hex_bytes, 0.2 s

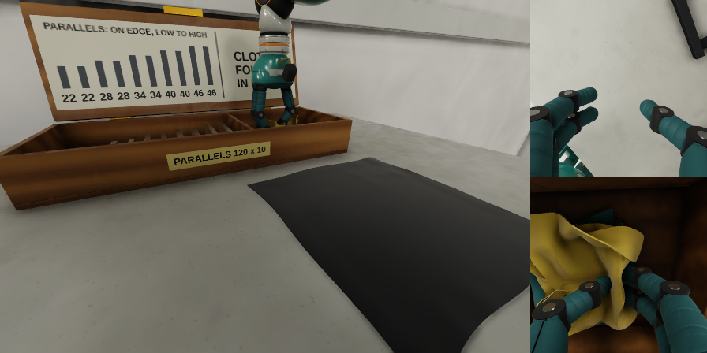R 16 120 488, -1 100 0, -91 -1 -42, 3, tips 0 -15 146, 12 5 147, -12 5 148. L -474 6 12, 0 100 -2, 8 2 100, 44, tips 0 31 146, 12 -30 147, -12 -29 147. Base. Head -25 26. Camera 161, 0 44 90, 100 0 0

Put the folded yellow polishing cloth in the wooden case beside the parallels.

800800800800800800D1E80074081A80091A81A80092A81A800800800800800800A7D800800800800800800800800800800800800800800
